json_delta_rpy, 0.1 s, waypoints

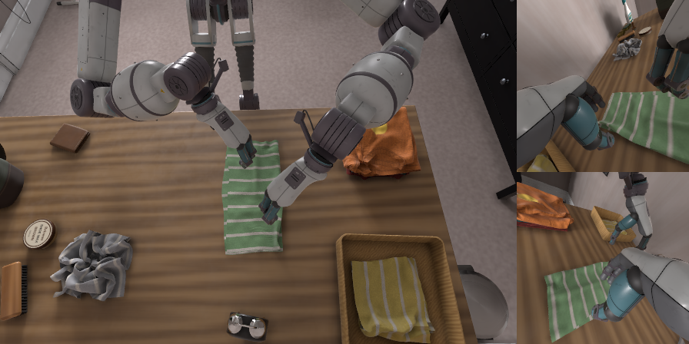R 590 122 921, -5 -5 -100, 72 69 -7, 64, tips 21 16 154, 30 100 155, 5 100 154. L 752 250 922, 4 -6 -100, -70 71 -7, 65, tips 21 -16 153, 30 -101 155, 6 -101 154. Base. Camera 989 235 1641, -41 -6 -91, -2 100 -6

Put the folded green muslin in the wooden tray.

{"right": {"position": {"x": 38.1, "y": -7.8, "z": -34.9}, "rotation": {"roll": 2.0, "pitch": -1.1, "yaw": -8.6}, "grip": 0.64, "thumb": {"thumb_x": 0.1, "thumb_y": -6.5, "thumb_z": 0.0}, "index": {"index_x": 0.0, "index_y": 5.9, "index_z": 0.0}, "middle": {"middle_x": 0.0, "middle_y": 6.6, "middle_z": 0.0}}, "left": {"position": {"x": -33.1, "y": -9.0, "z": -37.0}, "rotation": {"roll": 0.7, "pitch": 1.9, "yaw": 10.3}, "grip": 0.64, "thumb": {"thumb_x": 0.1, "thumb_y": 5.5, "thumb_z": 0.0}, "index": {"index_x": 0.0, "index_y": -5.5, "index_z": 0.0}, "middle": {"middle_x": 0.0, "middle_y": -5.5, "middle_z": 0.0}}, "base": {"forward": -0.2, "left": -0.2, "turn_left": 0.0}}
